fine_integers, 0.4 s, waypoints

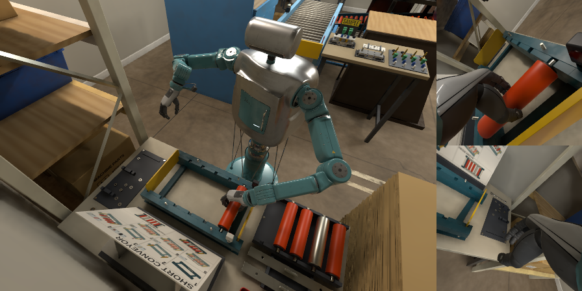R 479 -243 235, -1 -1 -100, 100 -1 -1, 34, tips 15 23 124, 21 71 125, 4 72 125. L 514 275 68, 10 3 -99, -38 93 0, 43, tips 16 -18 124, 21 -76 125, 5 -76 126. Base. Camera 831 527 941, -43 -49 -76, -76 65 1
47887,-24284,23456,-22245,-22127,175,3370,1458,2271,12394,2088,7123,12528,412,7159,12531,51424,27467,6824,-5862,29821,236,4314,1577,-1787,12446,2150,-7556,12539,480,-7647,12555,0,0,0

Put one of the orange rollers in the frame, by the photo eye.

47858,-24299,23467,-22246,-22127,171,3407,1482,2182,12413,2091,7119,12530,362,7137,12536,51420,27449,6606,-5892,29815,245,3128,1620,-2073,12389,2148,-7349,12485,479,-7538,12502,2,4,3
